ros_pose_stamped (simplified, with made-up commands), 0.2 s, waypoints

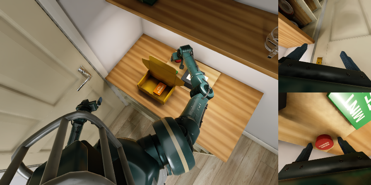R 558 -549 29, 36 -9 -93, 23 97 0, 84. L 466 119 125, 64 -10 -76, 16 99 0, 110. Base. Camera 60 -171 953, 37 -1 -93, -37 -92 -13
right_pose: {position: {x: 0.5580, y: -0.5490, z: 0.0293}, orientation: {x: 0.112, y: 0.976, z: -0.023, w: 0.186}}
right_gripper: {position: 0.0841}
left_pose: {position: {x: 0.4663, y: 0.1186, z: 0.1250}, orientation: {x: 0.077, y: 0.934, z: -0.027, w: 0.347}}
left_gripper: {position: 0.1100}
base: {forward: 0.0000, left: 0.0000, turn_left: 0.000}

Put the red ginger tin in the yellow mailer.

right_pose: {position: {x: 0.5578, y: -0.5490, z: 0.0293}, orientation: {x: 0.112, y: 0.976, z: -0.023, w: 0.186}}
right_gripper: {position: 0.0511}
left_pose: {position: {x: 0.4663, y: 0.1185, z: 0.1251}, orientation: {x: 0.077, y: 0.934, z: -0.027, w: 0.347}}
base: {forward: -0.0002, left: 0.0002, turn_left: 0.000}
